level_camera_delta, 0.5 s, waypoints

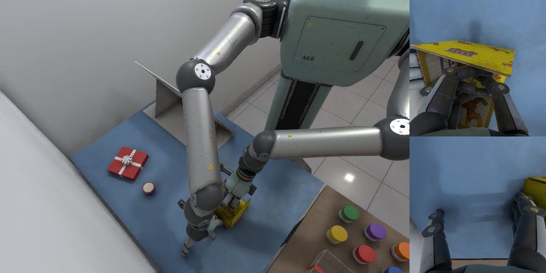R -32 808 189, -1 100 -2, 67 2 74, 126, tips 0 -76 145, 23 74 146, 0 74 147, -23 73 147. L 66 801 294, -30 91 -27, 59 40 70, 0, tips 0 -2 143, 23 15 122, 0 -11 108, -23 16 123. Base. Camera 826, -2 81 59, 100 3 0

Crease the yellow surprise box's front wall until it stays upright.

R500501500500500500500t500500500m500501500r500501499 L512469513504500497500t500503502i500500500m500500499r500500500 B500500500
